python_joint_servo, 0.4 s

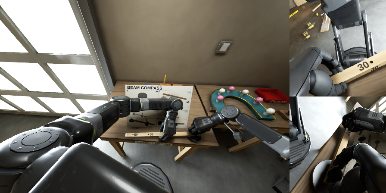R joints 67 40 -88 80 113 -67 -87, 425 -158 57, 0 0 -100, -42 91 0, 39, tips 15 20 125, 24 74 125, 6 74 125, -10 40 66, -22 39 59. L joints 56 12 -78 71 93 -102 -90, 330 41 38, -13 25 -96, 91 42 -1, 18, tips 16 -30 124, 23 -63 125, 7 -63 125, -10 -43 56, -22 -42 51. Torso joints 385. Base. Head 25 47. Camera 65 32 657, 62 29 -73, 42 -91 0
right.servo_j([1.161, 0.707, -1.537, 1.394, 1.969, -1.175, -1.521])
right.gripper.move(0.039)
right.move_thumb(0.015, 0.020, 0.125)
right.move_index(0.024, 0.074, 0.125)
right.move_middle(0.006, 0.074, 0.125)
right.move_ring(-0.010, 0.040, 0.066)
right.move_little(-0.022, 0.039, 0.059)
left.servo_j([0.971, 0.201, -1.354, 1.242, 1.620, -1.781, -1.578])
left.gripper.move(0.018)
left.move_thumb(0.016, -0.030, 0.124)
left.move_index(0.023, -0.063, 0.125)
left.move_middle(0.007, -0.063, 0.125)
left.move_ring(-0.010, -0.043, 0.056)
left.move_little(-0.022, -0.042, 0.051)
torso.move(0.385)
base.move(0.000, 0.000, 0.000)
head.move(0.436, 0.821)

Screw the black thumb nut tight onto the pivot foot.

right.servo_j([1.245, 0.445, -1.624, 1.129, 1.905, -1.645, -2.202])
right.move_thumb(0.015, 0.020, 0.124)
right.move_index(0.024, 0.073, 0.125)
right.move_middle(0.006, 0.073, 0.125)
right.move_ring(-0.010, 0.040, 0.065)
right.move_little(-0.021, 0.039, 0.059)
left.servo_j([0.972, 0.201, -1.354, 1.245, 1.621, -1.782, -1.574])
left.gripper.move(0.004)
left.move_thumb(0.019, -0.055, 0.115)
left.move_index(0.021, -0.050, 0.120)
left.move_middle(0.006, -0.053, 0.121)
left.move_ring(-0.011, -0.042, 0.056)
